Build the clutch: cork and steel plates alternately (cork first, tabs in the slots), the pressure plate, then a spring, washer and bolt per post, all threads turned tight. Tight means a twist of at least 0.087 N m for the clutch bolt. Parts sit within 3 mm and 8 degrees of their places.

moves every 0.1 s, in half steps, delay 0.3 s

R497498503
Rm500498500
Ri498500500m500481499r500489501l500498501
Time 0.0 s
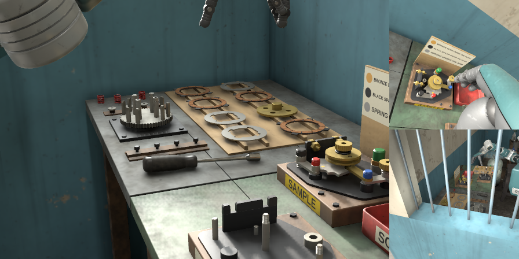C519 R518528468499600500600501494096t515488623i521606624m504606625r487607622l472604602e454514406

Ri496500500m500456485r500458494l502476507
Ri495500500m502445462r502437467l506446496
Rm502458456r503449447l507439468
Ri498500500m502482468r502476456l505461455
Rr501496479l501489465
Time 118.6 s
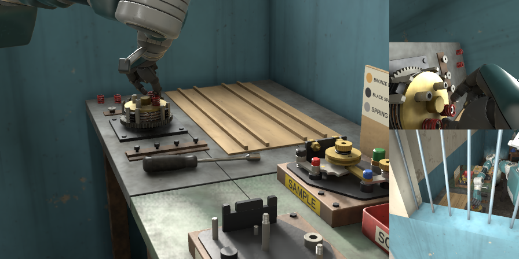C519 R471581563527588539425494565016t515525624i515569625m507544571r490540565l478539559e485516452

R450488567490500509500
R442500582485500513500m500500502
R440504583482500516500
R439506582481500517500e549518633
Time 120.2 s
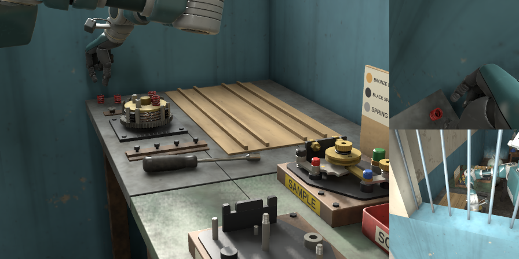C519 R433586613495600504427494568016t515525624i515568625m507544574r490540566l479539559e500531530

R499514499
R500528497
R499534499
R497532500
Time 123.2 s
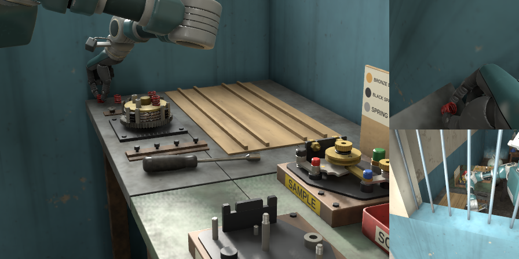C519 R433595613495600505427493568005t515533624i515562625m507544566r490541558l479541552e499536529

R532464434m500501498r499501499
R540470419
R543470413
R541470414
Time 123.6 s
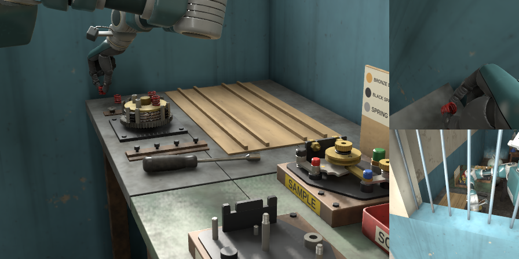C519 R437587604495600505427493568005t515533624i515562625m507544563r490542557l478541551e503530519

R541472417
R541472417e489470392
R543472416e480466391
R541476414
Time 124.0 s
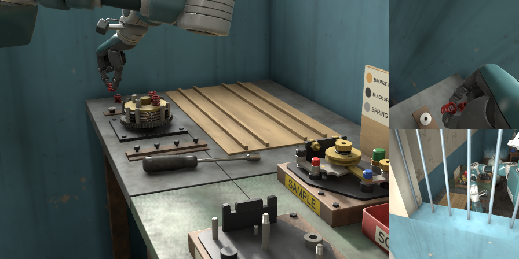C519 R447580586495600505427493568005t515533624i515562625m507545562r490542556l478541551e504524496

R543482413
R541488414
R540496419
R533500432
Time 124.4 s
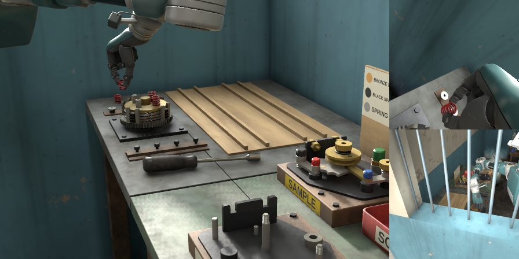C519 R457575567495600506427493568005t515533624i515562625m507545562r490542556l478541551e497519472

R525502450
R514502471
hold
hold
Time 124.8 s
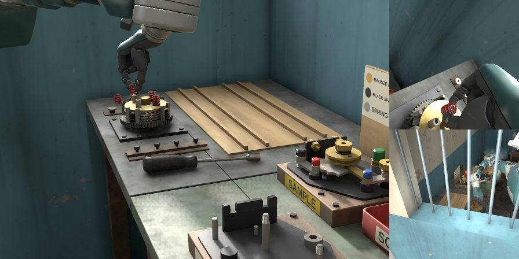C519 R464575552495600505427493568005t515533624i515562625m507545562r490542556l478541551e487516456

hold
R499502501
R500506500
R500508500
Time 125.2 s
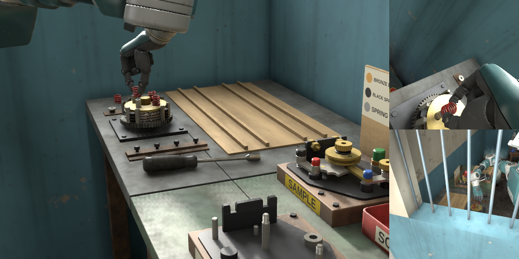C519 R465575551495600505427493568005t515533624i515562625m507545562r490542556l478541551e487516455

R497510500
R497510500
R497510500
R499510501
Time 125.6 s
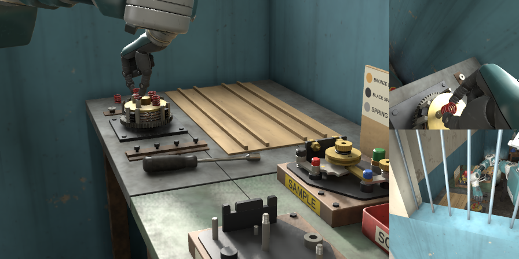C519 R465576551495600505427493568005t515533624i515562625m507545562r490542556l478541551e487516455

R497510503
R496508501
R497508500
R497510500
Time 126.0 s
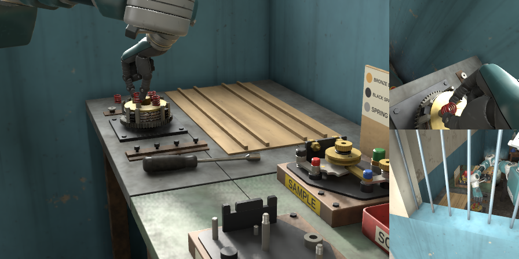C519 R465579551495600505427493568005t515533624i515562625m507545562r490542556l478541551e487517455

R497510500
R497508500
hold
hold
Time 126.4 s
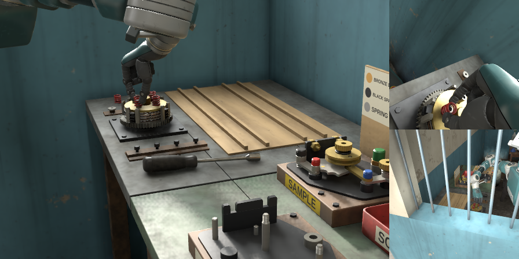C519 R465581550495600505427493568005t515533624i515562625m507545562r490542556l478541551e487518455

hold
Rt500504499i500496499
Rt500501500i500499500
Rt500499500i500501500
Rt500498500i500502500
Rt500498500i500502500
Rt500497500i500503500
Rt500495500i500504500m500499504r500500502l500500502
Rm500498507r500498506l500499503
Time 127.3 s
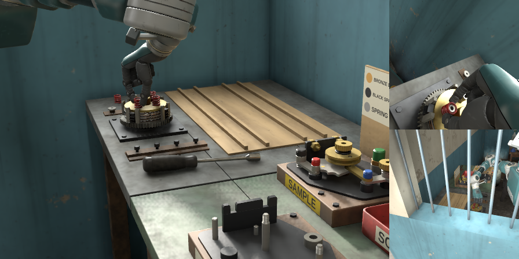C519 R465581550495600505427493568009t515531624i515564625m507545562r490542556l478541551e487518455

Rt500497500m499499508l501498506
Rm499499507r500499503
Rt500499500m500500502r500500502l500500503
Rm500500502r500500502l500500502
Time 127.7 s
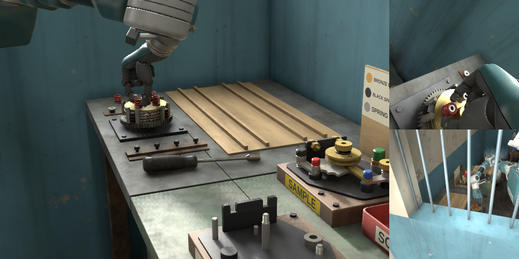C519 R465581550495600505427493568015t515526624i515568626m507543569r490540561l478540554e487518455

R497488503m500500502l500500502
R495470507r500500502
R489466526500496500500m500501502r500500502e518490526
R478480560500490500500m500501501l501500501
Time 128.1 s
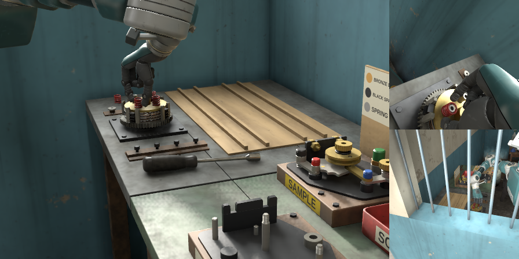C519 R465581550495600505427493568015t515526624i515569626m506543572r490540564l478539558e487518455

R470494586500482500500
R465502596500476500500
R464508597500474500500e550520627
R462510596500472500500e540514631
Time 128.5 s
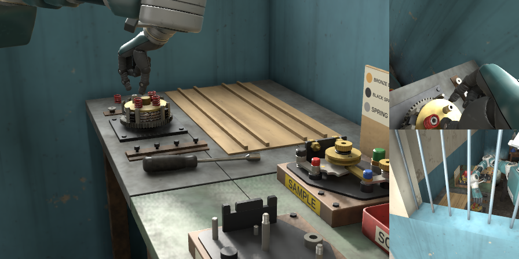C519 R462576561494600504422493562016t515526624i515569626m506544574r490540566l479539559e495518468

R464510594501470499500
R465512596501470499500
R464514594500472500500
R464514594500474500500
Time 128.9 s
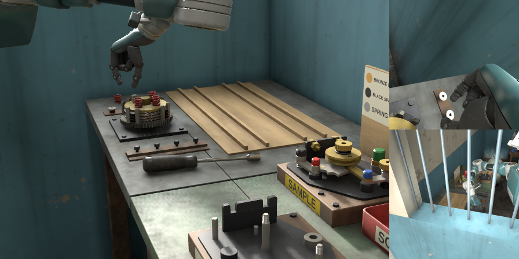C519 R455578582494600503411493545016t515526624i515569626m506544574r490540566l479539560e504522496

R465516593501478499500e484514614
R467520586501484499500e477512604
R474526567501490499500e477516577
R484532539
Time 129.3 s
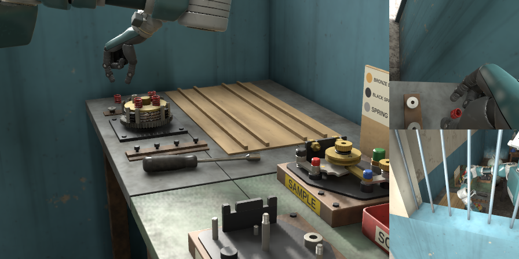C519 R448581602493600501404493527016t515526624i515569626m506544574r490540566l479539560e503527523

R493526517
hold
hold
hold
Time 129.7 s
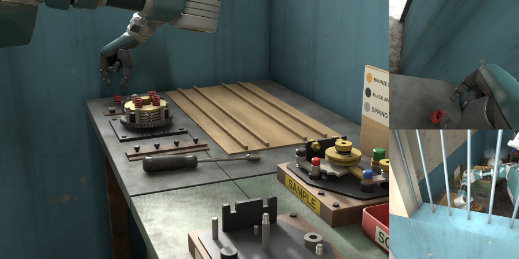C519 R444587612493600501403493522016t515526624i515569626m506544574r490540566l479539560e499530534

hold
R500514500
R500528500
R500534500
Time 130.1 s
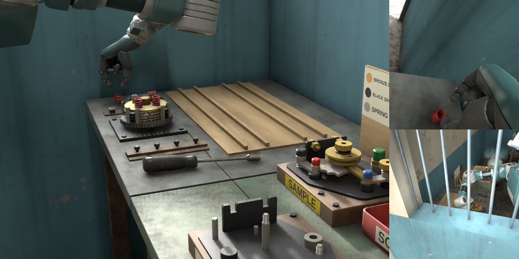C519 R444588612493600502403493522016t515526624i515569626m506544574r490540566l479539560e499530534

R499530501
R497524500
R497516500
hold
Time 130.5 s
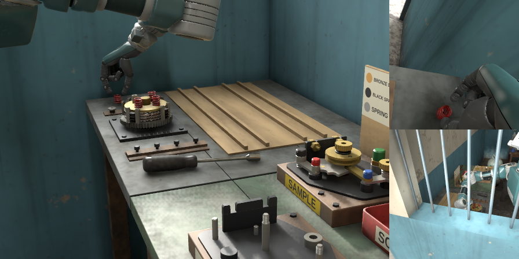C519 R445594612493600502403493522016t515526624i515569626m506544574r490540566l479539560e498534534

hold
hold
Rt500505500i500495500
hold
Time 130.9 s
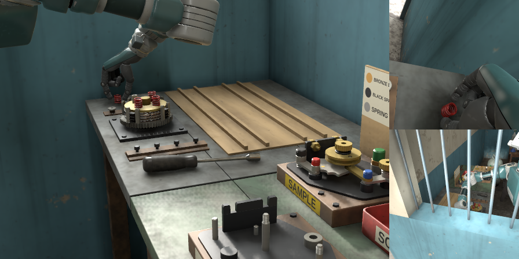C519 R444596612493600502403493522016t515526624i515569626m506544574r490540566l479539560e497535534

Ri500494500
Rt500504500i500494500
Rt500504500i500494500
Rt500502500i500498500
Rt500504499i501495498
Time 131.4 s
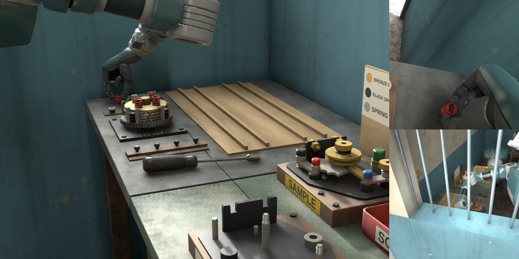C519 R445596612493600502403493522008t515530624i515562626m506544574r490540566l479539560e497535534

Rt501508498i502491497m500500497r500500497l500500497
Rt501508497
Rt501510497i501491497m500500497r500500497
Rm500500497r500500497l501501498
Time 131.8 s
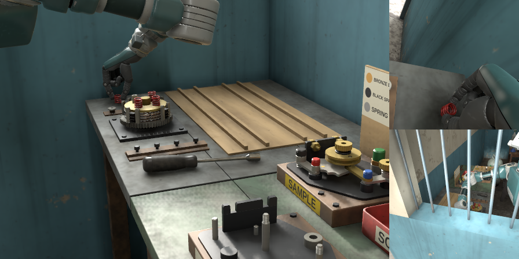C519 R445596612493600502403493522006t515531625i516560625m506544573r490540565l479539559e498535534

Rm500500497l501501498
Rt501509498m500500497r500500497l501501498
R497494500m500500497r500501497l500500498
R497484500
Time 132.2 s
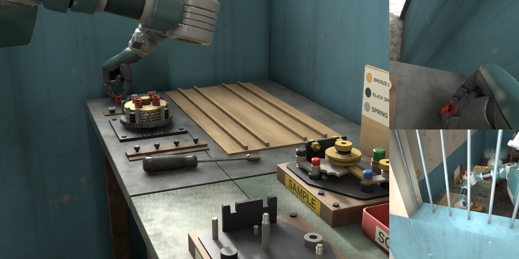C519 R445596612493600502403493522006t515532624i516560625m507544569r490540561l479540556e497535534

R502468490500498500500m500500497r500501497l500500498e509478495
R507454469499492501500
R517450444500484500500m500500497r500501498l500501498
R526452421500474500500
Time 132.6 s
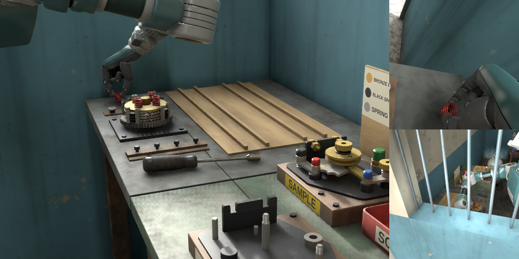C519 R445593611493600502403493522006t515531624i516560625m507544566r490541558l479540553e498533533

R531454408499468499500e520470439
R531456405497464500500m500501499r500501499l500501499e518468439
R529460404497464500500e512474441
R529466404497464500500e509478435
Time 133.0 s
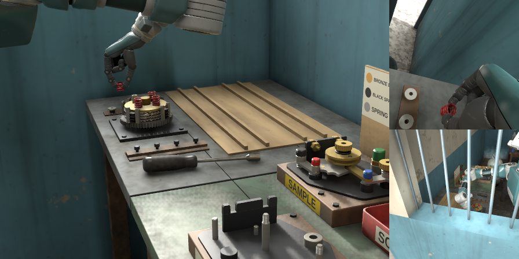C519 R450582596493600501400493505006t515531624i516560625m507544563r490542556l478541551e503527522

R531476403497466500500e507478430
R531488403499472501500
R526496415499480501500
R519500437
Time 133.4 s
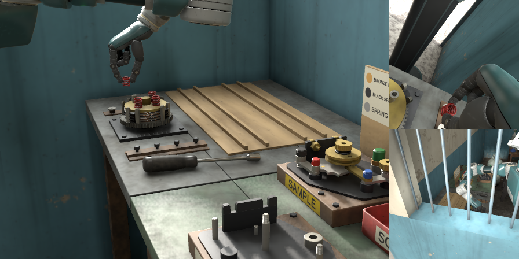C519 R457575575493600499402493480006t515531624i516560625m507545563r490543556l478542551e505522508

R510502464
R502502485
R499502499499500499500
hold
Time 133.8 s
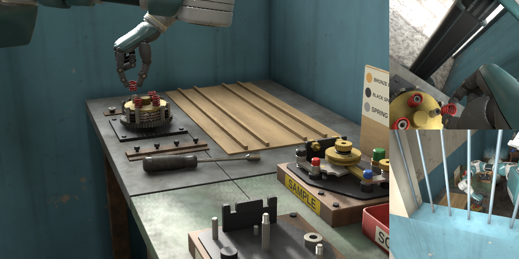C519 R462574561493600498405493471006t515531624i516560625m507545563r490543556l478542551e504521495

hold
hold
R500504500
R500508500
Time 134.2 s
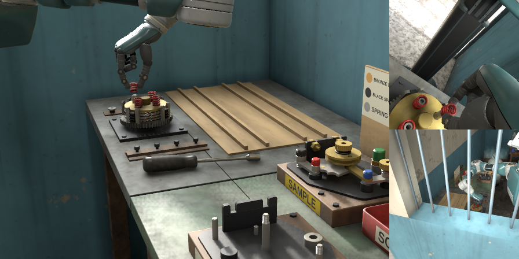C519 R462575561493600498405493471006t515531624i516560625m507545563r490543556l478542551e504521495

R499510501
R499510501
R499510501
R497510500
R497510500
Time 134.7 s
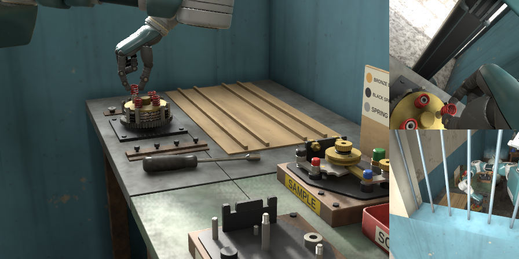C519 R462577561493600498404493471006t515531624i516560625m507545563r490543556l478542551e504522495

R497510500
R499508501
R499508501
R497510500
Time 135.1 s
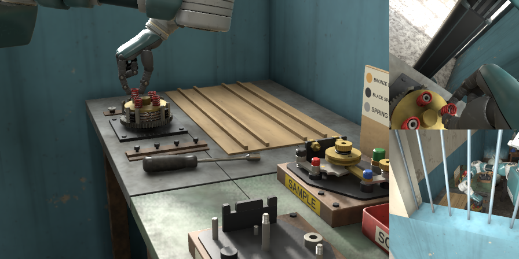C519 R462579561493600498404493471006t515532624i516560625m507545563r490543556l478542551e504523495

R497508500
hold
hold
Rt500507498i501493498
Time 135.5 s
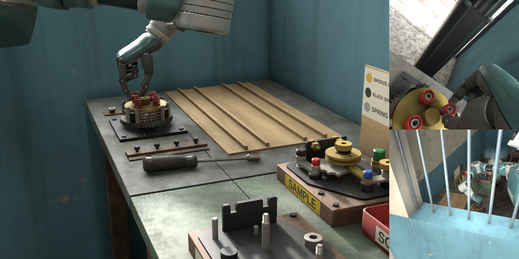C519 R462581560493600498405493471006t515532624i516560625m507545563r490543556l478542551e503524495

Rt500502499i500498499
Rt500499500i500501500
Rt500499500i500501500
Rt500498500i500502500
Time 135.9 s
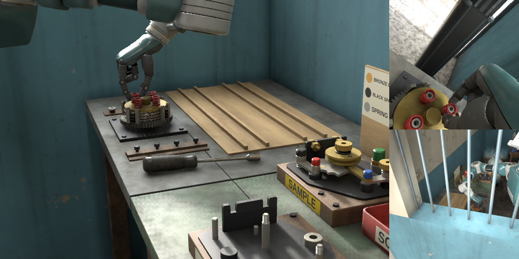C519 R462581560493600498405493471006t515532624i515561625m507545563r490543556l478542551e503524495

Rt500498500i499502500
Rt500495500i499506500m500500502r500499502l500499501
Rt500495500i500506500m500501504r500497503l501497503
Rm500499505r500498506l501497504
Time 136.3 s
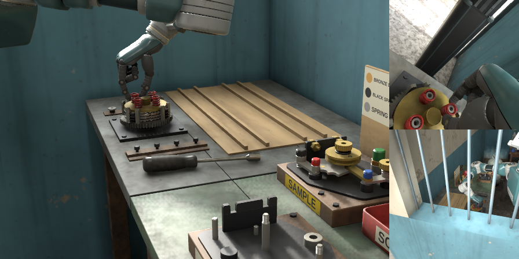C519 R462581560493600498405493471010t515530624i515563625m507545563r490543556l478542551e503524495

Rm500498507r500499504l501499505
Rt500497500r500500503l500500504
Rm499501503r500500502l500500502
R499498501m499500502r500500502l500500502
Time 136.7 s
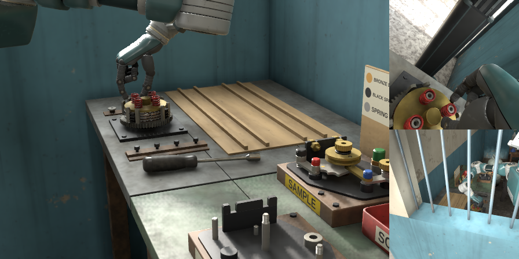C519 R462581560493600498405493471016t515526624i515569625m507545567r490540560l479539554e503524495

R499482501t500496501m500500502r500500502e503484500
R499466501m500500502r500500502l500500502
R496460501t500499501m500500502r500500502
R496462501t500501500r500500502l501500501
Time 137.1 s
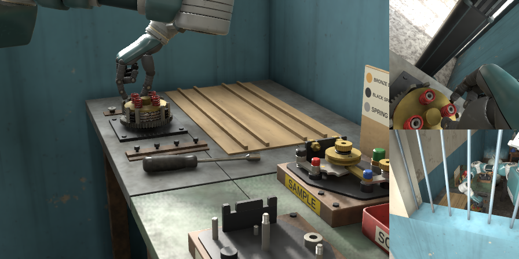C519 R462581560493600498405493471016t515526624i515569625m506544572r490540563l478539558e504523495

R497478500
hold
hold
hold
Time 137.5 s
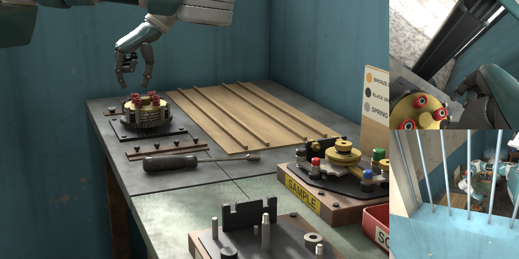C519 R462573561493600498405493471018t515523625i515569625m506543574r490540565l479539559e504519495

Rt500499500i499502500
Rt500492501i499511501
Rt500479501i499523501
Rt500470499i500529499
Rt500472497i501522498
Ri501514497
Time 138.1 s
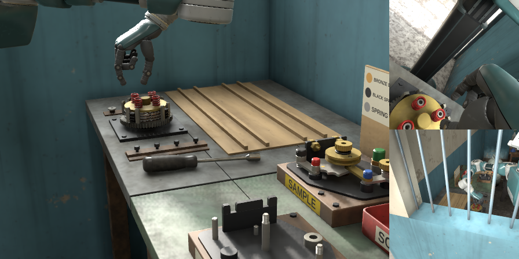C519 R462573561493600498405493471025t515520625i515576626m506544574r490540566l479539559e504520495

hold
hold
hold
hold
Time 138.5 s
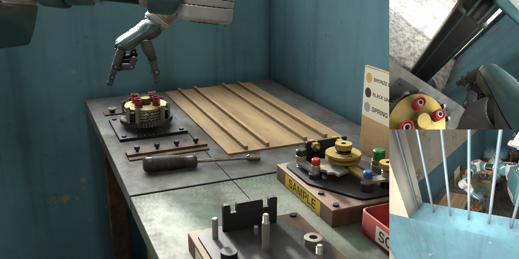C519 R462573561493600498405493471070t515489623i515604624m506544574r490540566l479539559e504520495

hold
R498502513500506500500t500509501i500496501
R500504524499514499500t500515501i500491501
R501506534500522497500t500515499i500488501
R501508540500528497500t500513492i500491499
R499510541500534497500t501514483i500491491
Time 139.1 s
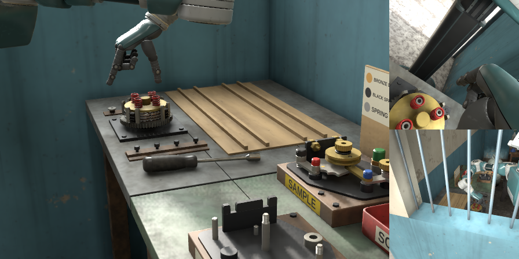C519 R463573563493600498403493476060t515496624i515599626m506544574r490540566l479539559e504520496

R499510538500534497500i500489485
R499508535500534497500t501510490i501489484e500498500
R499508535500534497500t501510497i501490490e500498500
R501508534500534497500t500503499i501490496e500498500
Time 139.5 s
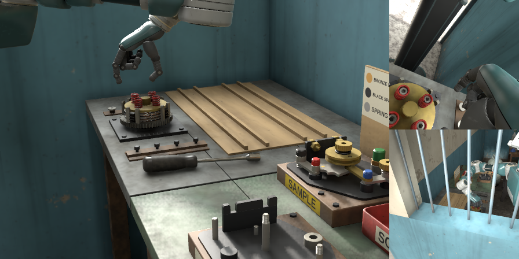C519 R463575571495600499400495499034t516514610i515583618m506544574r490540566l479539559e504521498

R500510533500534497500t500504499i500497499
R500510533500534497500i501496500
R500514533500534497500t500502500
R500516533501534499500
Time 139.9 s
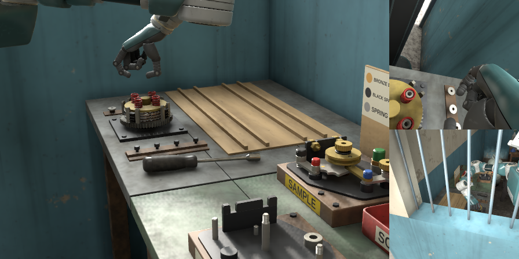C519 R464577579497600499403497524022t516521607i517572608m506544574r490540566l479539559e504521498

R500516533501534499500t500499500i500499499
R499518535500536497500t500502499i500496498m500500499r500500499l500500499
R499524535502534496500t500499500i500499500m500500501r499500500l500499500
R499532535502530496500t500502500i500497500m500500499r500500499l500500499e501504516
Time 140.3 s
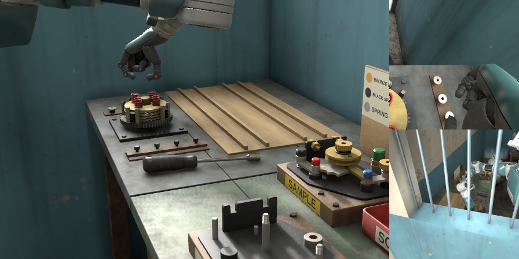C519 R465581586498600500412498548019t516523606i517570608m506544574r490540566l479539559e504523499

R499538535500524497500t501500501i500502501m500500501r500500501l500500501
R500540527499514499500
R499538514500506500500
R498522504
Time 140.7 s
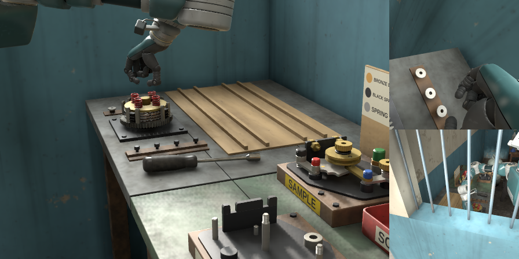C519 R465587593500600500425500566016t517524606i517568607m506543574r490540565l479539559e504524503

R499506501501500499500
hold
hold
R493518495
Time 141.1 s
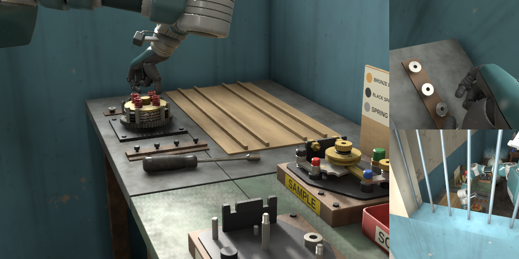C519 R465592595500600500427500568018t517524607i517570608m506543575r490540566l479539560e504527504

R491534492
R492534494
R496522498
R497512500
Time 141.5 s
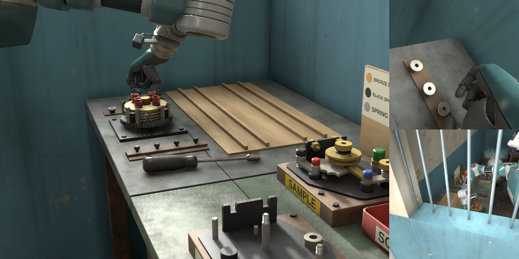C519 R465596594500600500427500568018t517524607i517570608m506543575r490540566l479539560e503529504

hold
hold
hold
hold
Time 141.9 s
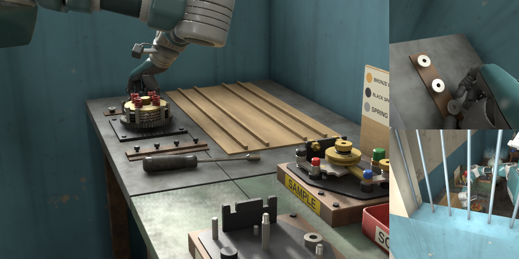C519 R464599594500600500427500568018t517524607i517570608m506543575r490540566l479539560e503530504

Rt500503499i500497500
Rt500505499i500495500
Rt500505500
Ri500495500
Ri501495500
Rt500501500i501495500
Rt500502500i501495500
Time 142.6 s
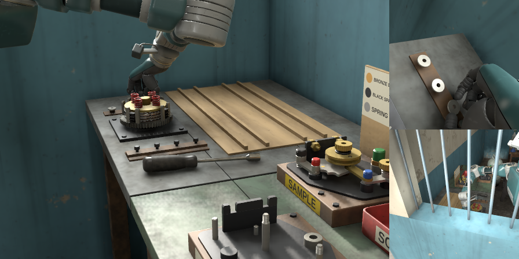C519 R464599594500600500427500568010t517529607i517565608m506543575r490540566l479539560e503530504

Rt500499499i500499499
Rt500502498i500498498m500500498r500500499l500500499
Rt501504498i501496498m500500497r500500497l501500497
Rm500500497
